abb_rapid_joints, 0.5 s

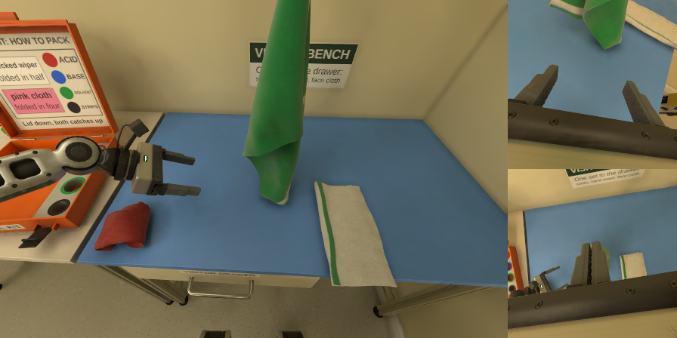R joints 133 13 -82 65 92 -104 50, 498 -63 1367, 57 -2 -82, 2 -100 4, 2. L joints 53 67 -73 110 116 -35 -57, 433 150 922, 26 -79 -56, -95 -31 0, 90. Torso joints 422. Base. Head 0 48. Camera 119 0 1293, 67 0 -74, 0 -100 0
T_ROB_R: MoveAbsJ [133.1,12.8,-81.7,64.5,92.2,-103.8,49.9], vmax, fine, tool0;
T_ROB_R: g_MoveTo 2.1;
T_ROB_L: MoveAbsJ [52.9,67.4,-72.5,110.1,116.3,-35.2,-56.9], vmax, fine, tool0;
T_ROB_L: g_MoveTo 90.0;
Set_torso [422.1];
Set_base [0.0,0.0,0.0];
Set_head [0.0,48.0];

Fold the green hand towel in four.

T_ROB_R: g_MoveTo 4.5;
Set_base [0.1,0.0,0.0];
